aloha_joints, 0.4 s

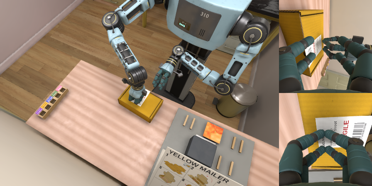R joints 70 25 -88 92 69 -83 -117, 468 -61 100, 4 0 -100, -100 -8 -4, 0, tips 19 -8 129, 19 5 129, -19 6 129, -19 -7 129. L joints 18 15 -92 114 -54 -101 -95, 346 -12 138, 94 7 -33, 33 3 94, 43, tips 19 30 131, 19 -29 131, -19 -28 131, -19 29 131. Torso joints 804. Base. Camera 776 195 911, -38 -29 -88, -61 79 0
[0.315, 0.256, -1.607, 1.993, -0.949, -1.763, -1.656, 0.38, 0.019, 0.030, 0.131, 0.019, -0.029, 0.131, -0.019, -0.028, 0.131, -0.019, 0.029, 0.131, 1.217, 0.443, -1.537, 1.598, 1.210, -1.446, -2.047, 0.00, 0.019, -0.008, 0.129, 0.019, 0.005, 0.129, -0.019, 0.006, 0.129, -0.019, -0.007, 0.129, 0.804, 0.000, 0.000, 0.000]

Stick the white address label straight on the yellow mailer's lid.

[0.298, 0.264, -1.592, 2.007, -0.962, -1.760, -1.670, 0.44, 0.019, 0.033, 0.131, 0.019, -0.032, 0.131, -0.019, -0.032, 0.131, -0.019, 0.032, 0.131, 1.177, 0.493, -1.566, 1.725, 1.164, -1.435, -1.960, 0.28, 0.019, -0.023, 0.131, 0.019, 0.024, 0.131, -0.019, 0.024, 0.131, -0.019, -0.024, 0.132, 0.803, 0.000, 0.000, 0.000]
